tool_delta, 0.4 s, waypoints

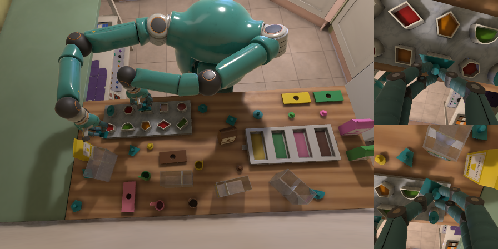R -427 833 295, 0 100 0, -98 0 -21, 4, tips 0 -12 145, 12 13 147, -12 5 145. L -255 875 442, 1 100 1, -98 2 -20, 4, tips 0 12 145, 12 -13 146, -12 -4 145. Base. Camera 1841, -5 93 35, 100 6 0

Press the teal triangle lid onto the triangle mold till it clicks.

R500499500500500500496t500504498i500495498m500500500 L492512512499500502496t500497499i500506497m500499501 B500500500
